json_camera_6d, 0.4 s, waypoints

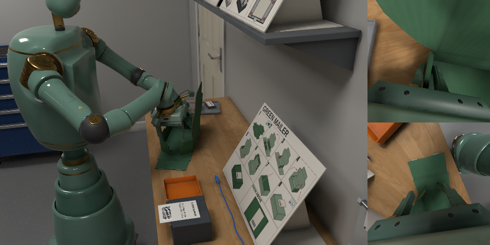R -46 63 1321, 14 83 54, -97 2 23, 74. L 43 11 1595, 58 74 35, -19 53 -83, 23. Base. Camera 735, -5 -90 -44
{"right": {"position": [-0.046, 0.063, 1.321], "rotation": [-0.177, 0.553, -0.814, -0.974, 0.021, 0.226], "gripper": 0.074}, "left": {"position": [0.043, 0.011, 1.595], "rotation": [0.793, -0.415, -0.445, -0.185, 0.532, -0.826], "gripper": 0.023}, "base": [0.000, 0.000, 0.000]}

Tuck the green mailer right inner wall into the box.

{"right": {"position": [-0.046, 0.063, 1.322], "rotation": [-0.177, 0.553, -0.814, -0.974, 0.021, 0.226], "gripper": 0.074}, "left": {"position": [0.043, 0.007, 1.589], "rotation": [0.761, -0.501, -0.413, -0.187, 0.440, -0.878], "gripper": 0.023}, "base": [0.000, 0.000, 0.000]}
